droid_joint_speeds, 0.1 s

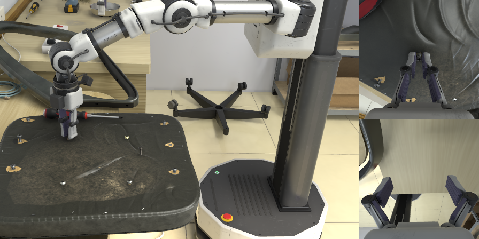R joints 127 0 67 0 -60 0, 680 -248 239, 0 0 -100, 0 -100 0, 96. L joints 101 17 35 -3 -64 -138, 719 442 99, 1 0 -100, -85 53 0, 12. Torso joints 599. Camera 516 1561 767, -8 -87 -49, -100 6 5

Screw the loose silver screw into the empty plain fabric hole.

[-0.01, 0.00, -0.01, 0.00, -0.01, 0.00, 0.00, -0.02, -0.01, -0.04, 0.00, -0.03, 2.23, 0.72, 0.000]
